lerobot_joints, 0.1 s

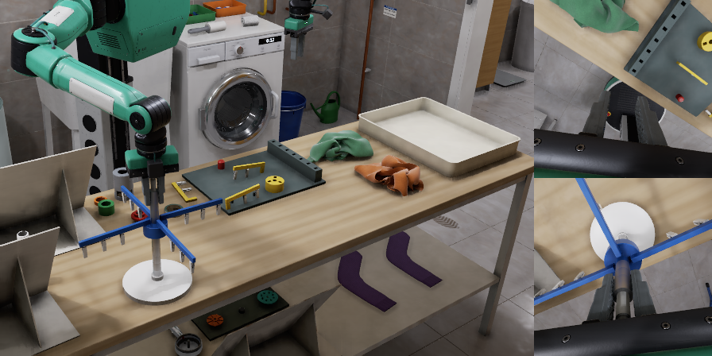R joints 88 67 -98 66 -87 80 -141, 615 -638 244, 0 0 -100, 64 77 0, 19. L joints 91 44 -84 110 93 -96 65, 547 187 359, 0 0 -100, -1 -100 0, 31. Torso joints 763. Base. Camera 1459 -1649 1017, -42 77 -48, 87 50 4
{"right_j1.pos": 88.1, "right_j2.pos": 67.0, "right_j3.pos": -98.1, "right_j4.pos": 66.2, "right_j5.pos": -86.6, "right_j6.pos": 80.2, "right_j7.pos": -141.1, "right_grip.pos": 17, "left_j1.pos": 91.0, "left_j2.pos": 44.3, "left_j3.pos": -84.2, "left_j4.pos": 109.5, "left_j5.pos": 92.5, "left_j6.pos": -95.5, "left_j7.pos": 64.8, "left_grip.pos": 28, "t1.pos": 762.7, "forward.pos": 0.0, "left.pos": 0.0, "turn_left.pos": 0.0}

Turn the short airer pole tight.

{"right_j1.pos": 88.1, "right_j2.pos": 67.0, "right_j3.pos": -98.0, "right_j4.pos": 66.2, "right_j5.pos": -86.6, "right_j6.pos": 80.3, "right_j7.pos": -139.1, "right_grip.pos": 0, "left_j1.pos": 91.0, "left_j2.pos": 44.3, "left_j3.pos": -84.2, "left_j4.pos": 109.5, "left_j5.pos": 92.6, "left_j6.pos": -95.5, "left_j7.pos": 64.8, "left_grip.pos": 28, "t1.pos": 762.7, "forward.pos": -0.1, "left.pos": 0.0, "turn_left.pos": 0.0}
